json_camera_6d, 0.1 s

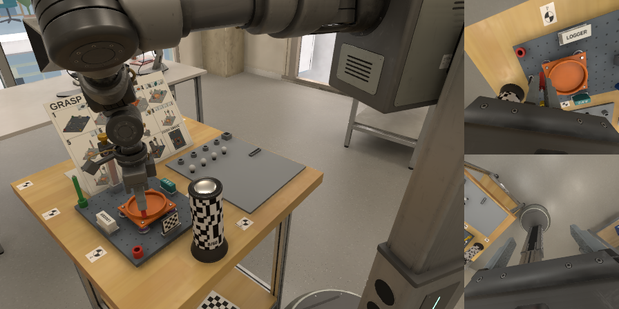R 501 -429 895, 1 85 53, 94 -18 29, 110. L -215 114 735, 1 85 53, -32 -50 81, 11. Base. Camera 601, -1 -85 -53
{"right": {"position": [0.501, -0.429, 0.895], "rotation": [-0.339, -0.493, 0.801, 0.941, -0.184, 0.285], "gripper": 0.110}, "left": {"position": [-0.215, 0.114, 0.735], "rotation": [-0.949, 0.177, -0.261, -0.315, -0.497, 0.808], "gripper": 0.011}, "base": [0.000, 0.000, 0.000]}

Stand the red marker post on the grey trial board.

{"right": {"position": [0.501, -0.428, 0.895], "rotation": [-0.340, -0.495, 0.800, 0.941, -0.185, 0.285], "gripper": 0.110}, "left": {"position": [-0.220, 0.146, 0.698], "rotation": [-0.949, 0.176, -0.263, -0.316, -0.497, 0.808], "gripper": 0.000}, "base": [0.000, 0.000, 0.000]}
